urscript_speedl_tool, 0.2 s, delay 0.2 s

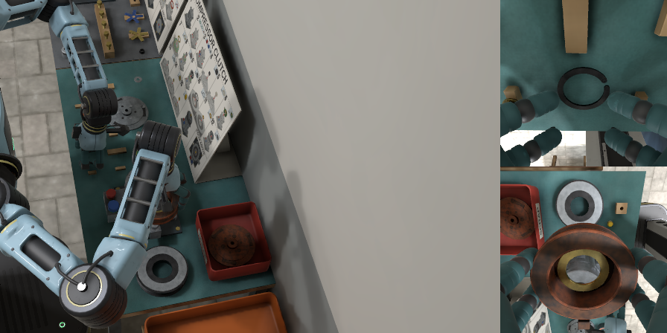R -25 1285 758, 0 100 1, -96 0 -27, 79, tips 19 -47 131, 19 48 131, -19 48 132, -19 -48 131. L -223 1548 1031, -20 98 -6, 27 0 -96, 36, tips 18 26 111, 19 -27 111, -19 -27 111, -19 26 111. Base. Camera 1553, 11 82 55, 99 -13 0

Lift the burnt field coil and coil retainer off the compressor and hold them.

speedl(in_tool([0.084, 0.007, 0.048, 0.00, 0.00, 0.00]), a=5) # right
rq_move(107) # right
set_thumb([0.000, 0.000, 0.000]) # right
set_index([0.000, 0.000, 0.000]) # right
set_middle([0.000, 0.000, 0.000]) # right
set_ring([0.000, 0.000, 0.000]) # right
speedl(in_tool([0.000, 0.000, 0.000, 0.00, 0.00, 0.00]), a=5) # left
rq_move(171) # left
set_thumb([0.000, 0.000, 0.000]) # left
set_index([0.000, 0.000, 0.000]) # left
set_middle([0.000, 0.000, 0.000]) # left
set_ring([0.000, 0.000, 0.000]) # left
set_base([0.000, 0.000, 0.00])
